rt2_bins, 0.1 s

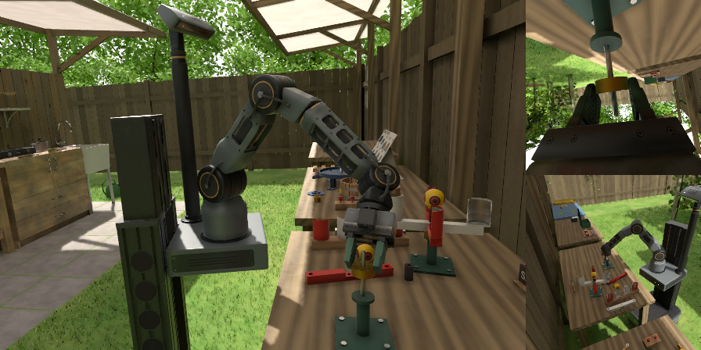R 345 -417 161, -40 -62 -68, 84 -54 0, 43. Base. Camera 124 -1038 468, 6 98 -19, 100 -7 -5

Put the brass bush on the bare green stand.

0 128 128 119 128 128 128 165 128 128 128
